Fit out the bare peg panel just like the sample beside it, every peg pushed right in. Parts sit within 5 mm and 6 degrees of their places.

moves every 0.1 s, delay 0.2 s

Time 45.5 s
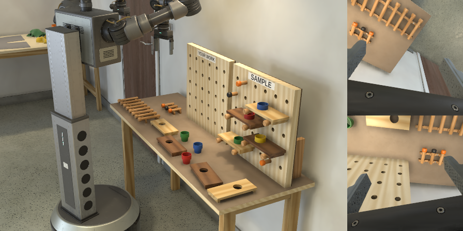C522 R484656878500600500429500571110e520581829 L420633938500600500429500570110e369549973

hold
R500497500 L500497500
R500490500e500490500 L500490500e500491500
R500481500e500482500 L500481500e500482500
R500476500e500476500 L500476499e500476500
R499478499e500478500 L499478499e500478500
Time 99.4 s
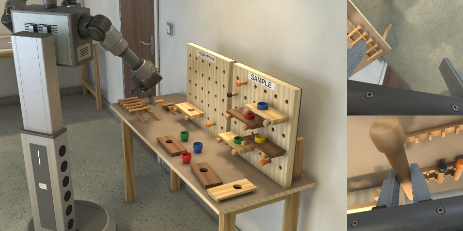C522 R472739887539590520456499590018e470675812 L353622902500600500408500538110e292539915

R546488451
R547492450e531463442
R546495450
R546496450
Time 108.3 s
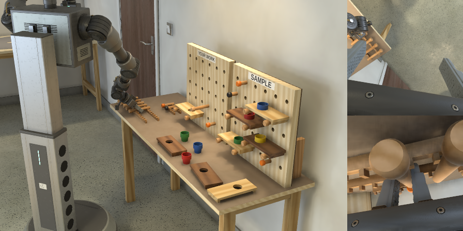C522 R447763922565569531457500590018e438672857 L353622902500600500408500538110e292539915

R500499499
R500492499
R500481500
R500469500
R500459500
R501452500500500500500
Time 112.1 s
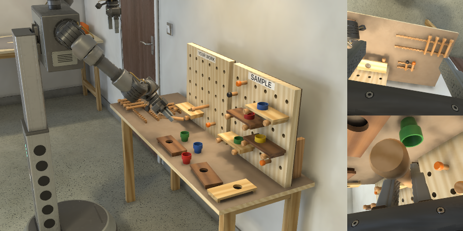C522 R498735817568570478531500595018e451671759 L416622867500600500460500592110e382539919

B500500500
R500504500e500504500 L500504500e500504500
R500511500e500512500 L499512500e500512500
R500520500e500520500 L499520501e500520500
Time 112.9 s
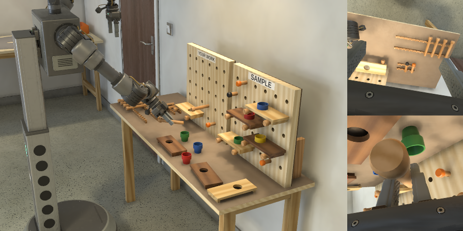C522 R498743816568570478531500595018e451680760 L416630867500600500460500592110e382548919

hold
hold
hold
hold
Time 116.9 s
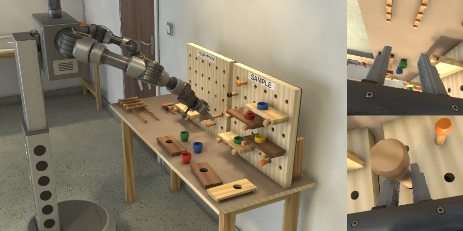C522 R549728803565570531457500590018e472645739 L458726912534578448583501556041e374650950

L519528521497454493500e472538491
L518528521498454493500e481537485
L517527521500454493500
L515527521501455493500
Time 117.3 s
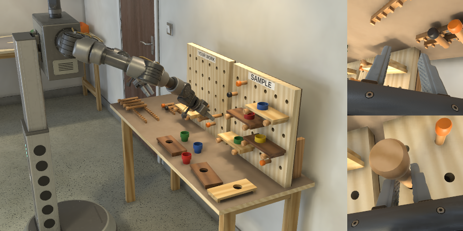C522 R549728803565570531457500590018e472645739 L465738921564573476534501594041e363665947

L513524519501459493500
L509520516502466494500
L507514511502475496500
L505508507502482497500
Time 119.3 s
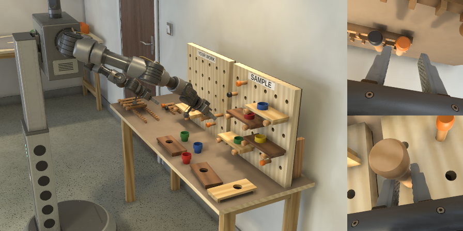C522 R552728805565569531457500590018e472646742 L472752933569564533457500590041e366682930

R508499504 L501502499503500494500
R511500506 L501503498504499492500
R512500506 L501501499504499492500
R512500506
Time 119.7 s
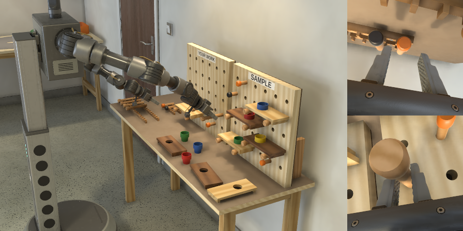C522 R555728806565569531456500590018e472646745 L472753932573559535456500590041e366684928

R510499505 L500500500
L501500500500500499500
hold
hold
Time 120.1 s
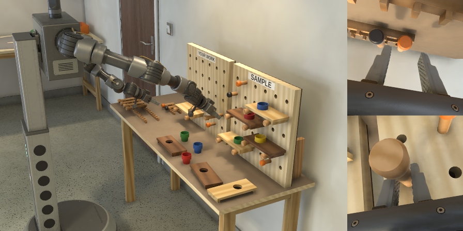C522 R559728808565569531457500590018e472647751 L472753932575555537456500590041e366685927

R501500500501500500516
R500500500
R500500500500500500500
hold
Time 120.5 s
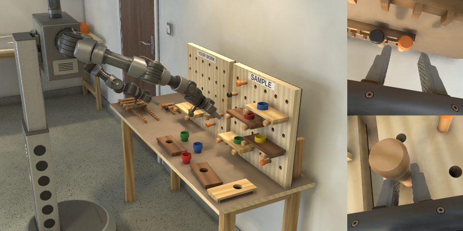C522 R559728808565569532457500590029e472648751 L472753932575554537456500590041e366685927

hold
R500499500
hold
hold
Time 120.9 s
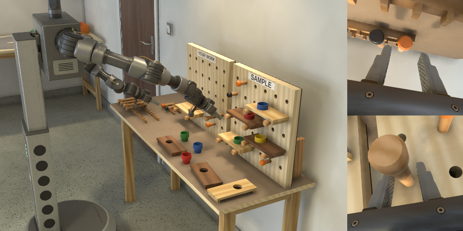C522 R559728808565569531457500590034e472647751 L472753932575554537456500590041e365685927

R499499499
R494493497
R487486493
R478478490500499500500e503479464
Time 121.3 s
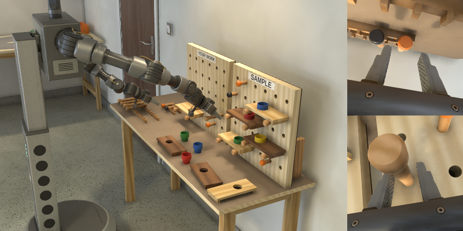C522 R558727808565569531457500590034e473647749 L473753932575555537456500590041e365685927

R470474487500497500538e501476456
R462470485501493499500e497475448
R456473485502490498500e492480446
R454485487502488497500e488488451
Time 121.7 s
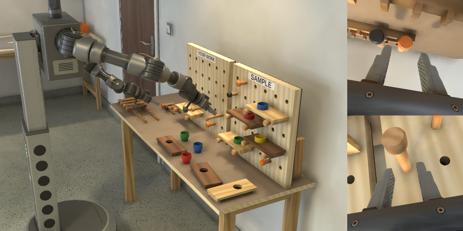C522 R547717803564569534453500588040e473638732 L473753932575554537456500590041e365685927

R456502492502487497500e487499463
R457525498502486498500
R457542503503485498500
R457553507503484497500
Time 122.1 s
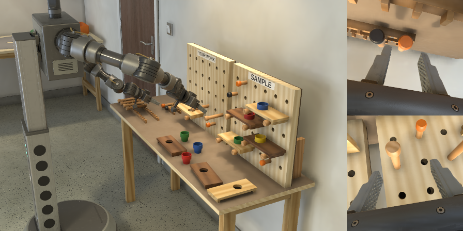C522 R530717799560565546439500579072e468637717 L472753932575554537456500590041e366685927

R458555509503484497500e489536504
R463552513503485497500e491535513
R469546515503487497500e492533517
R479534515502491498500
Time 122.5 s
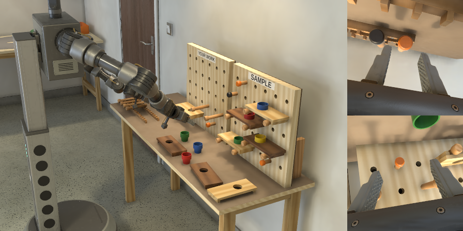C522 R513738803551561561423500564072e464651718 L472753932575554537456500590041e366685927

R487524511501494499500
R494511506501497500500
hold
hold
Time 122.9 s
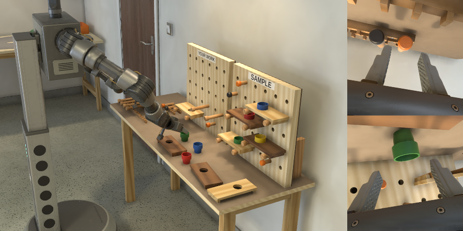C522 R507748808546559567418500557072e462659723 L473753932575555537456500590041e366685927

R500500500
hold
L504502502
L510507506
L518512509
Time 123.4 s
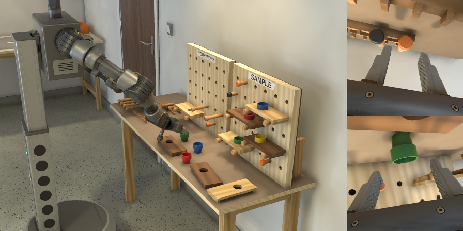C522 R507748808546559567418500557072e462659723 L473753932575554537456500590041e366685926

L522515511
L522515510
L519513509
L513510507500501500460
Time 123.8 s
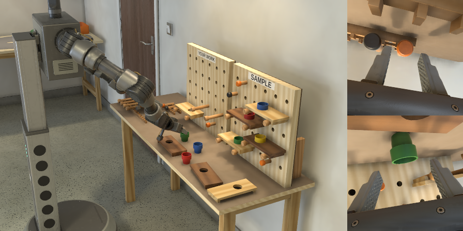C522 R507748808546559567418500557072e462659723 L480758936575554537456500590041e375686918

L507505504
L502501502500500500500
hold
L500501500
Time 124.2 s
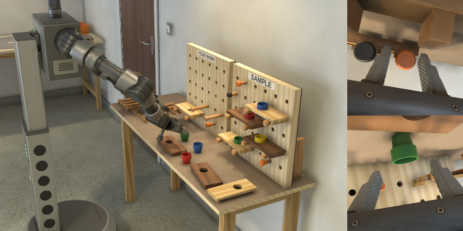C522 R507749808546559567418500557072e462659723 L484762938576554536457500590030e381685913

hold
hold
hold
L500496499
L500487499
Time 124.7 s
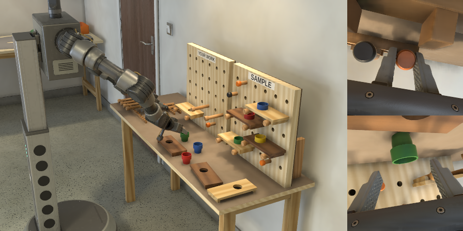C522 R507748808546559567418500557072e462659723 L484761938576554537456500590025e381685913

L501475498e489492526
L502465493
L505457483
L509453471
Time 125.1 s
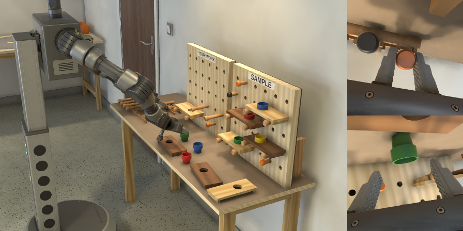C522 R507749808546559567418500557072e462659723 L485755937575554537456500590025e377683921

L512450462
L513450458e509490505
L513450457e514489501
L513450457e517490497
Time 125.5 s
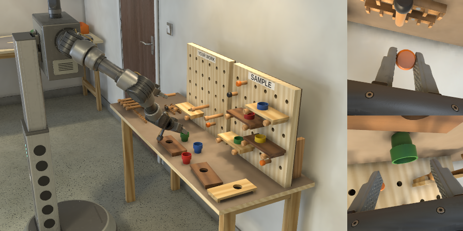C522 R507748808546559567418500557072e462659723 L488736925575555536457500590025e377680926

L513450456e519492492
L513449457e522492488
L513449457e524491485
L513449457e526490482
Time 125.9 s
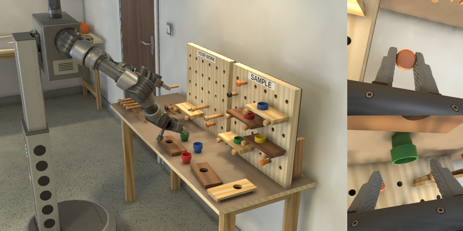C522 R507748808546559567418500557072e462659723 L493717908576554536457500590025e384676923

R500500500 L513451457e528490479
L513450457e529488475
L513450457
L513449456
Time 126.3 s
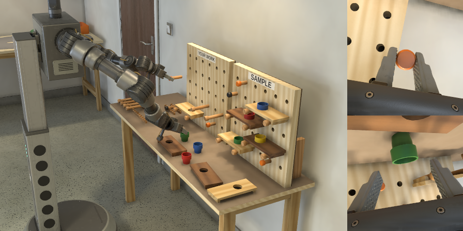C522 R507749808546559567418500557072e462659723 L498697891576554536457500590025e395672915

L512452458
L512455462
L516463472
L522473485
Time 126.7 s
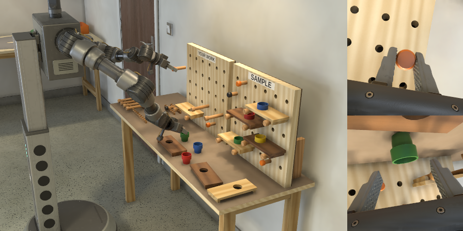C522 R507748808546559567418500557072e462659723 L503677874576554536457500590025e406665903

L525484496
L523492504
L516497506
L507499504
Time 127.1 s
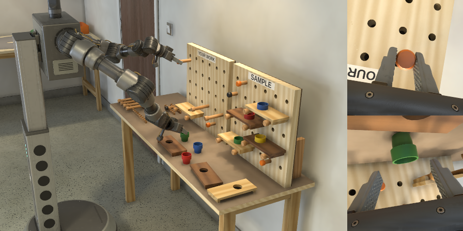C522 R507748808546559567418500557072e462659723 L511667868575555537456500590025e412660895

hold
hold
hold
L501499500
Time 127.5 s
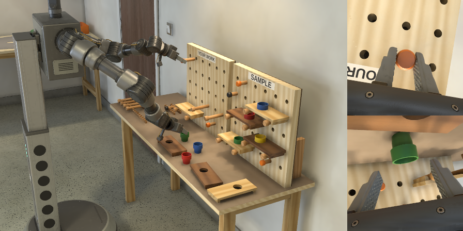C522 R507748808546559567418500557072e462659723 L514667869576554537457500590025e413659894

L503499500
L504498501
L505499502
L505499503
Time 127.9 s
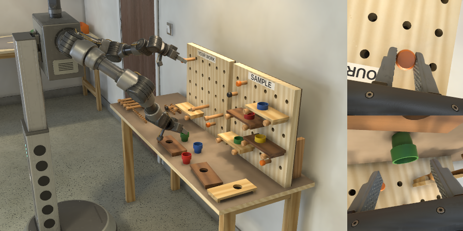C522 R507748808546559567418500557072e462659723 L515667870576554537456500590025e413659894

L505500503
L505500503
hold
hold
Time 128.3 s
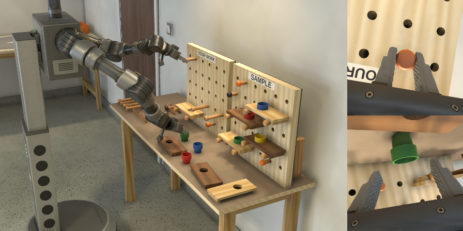C522 R507748808546559567418500557072e462659723 L517667871576554537457500590025e414658893

hold
R504505506 L504500502
R509511513 L509500505
R513516519 L512500506
R514518520 L513500507
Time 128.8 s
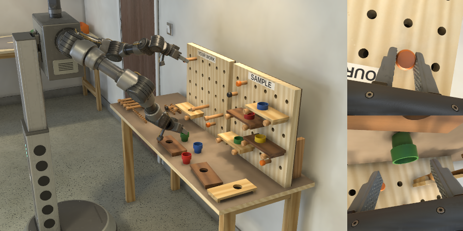C522 R508750809546559567417500557072e462661726 L518667871576554537457500590025e414657892

R512516519 L512500506
R509513515500500499470 L509499505
R506507509 L505499503
R503503504
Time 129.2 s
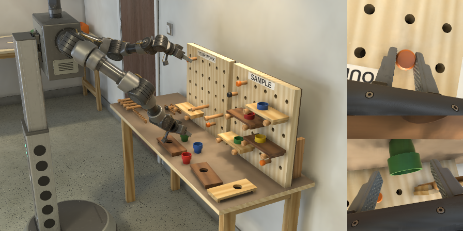C522 R513756817545559567417499556072e461667737 L524667874576554537456500590025e416655890

hold
L500500500500500500516
hold
hold
